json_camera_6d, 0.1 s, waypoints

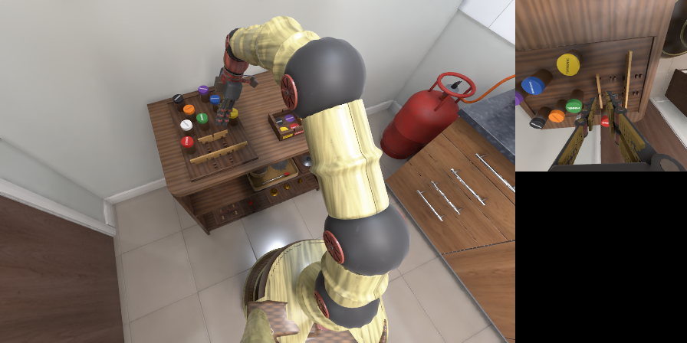R -139 -203 836, -33 55 77, 33 83 -45, 20. Camera 1535, 0 -47 -88
{"arm": {"position": [-0.139, -0.203, 0.836], "rotation": [0.884, -0.106, 0.455, 0.332, 0.828, -0.452], "gripper": 0.020}}

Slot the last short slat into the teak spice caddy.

{"arm": {"position": [-0.168, -0.195, 0.837], "rotation": [0.864, -0.141, 0.483, 0.379, 0.814, -0.440], "gripper": 0.019}}
